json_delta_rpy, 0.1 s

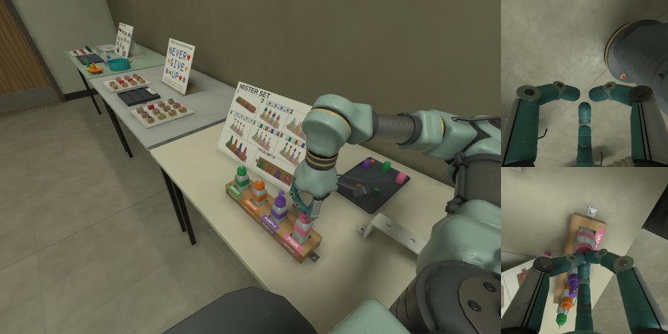R 317 -342 150, -1 0 -100, 7 100 -1, 3, tips 0 -9 145, 10 4 145, -8 3 144. L 398 286 206, 0 1 -100, -19 -98 0, 15, tips 0 16 132, 14 -8 132, -14 -8 132. Base. Camera 98 -45 571, 66 -40 -64, -52 -86 0

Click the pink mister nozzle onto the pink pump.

{"right": {"grip": 0.00, "thumb": {"thumb_x": 0.0, "thumb_y": 1.0, "thumb_z": -0.5}, "index": {"index_x": -1.1, "index_y": -0.5, "index_z": -0.9}, "middle": {"middle_x": 1.4, "middle_y": -0.9, "middle_z": -0.8}}}
